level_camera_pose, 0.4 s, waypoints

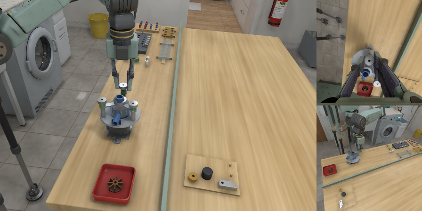R -81 419 659, 0 100 0, 99 0 12, 23. Camera 1413, 4 60 80, 100 -6 0
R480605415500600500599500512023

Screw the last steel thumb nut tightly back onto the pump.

R480606415500600500600500491000
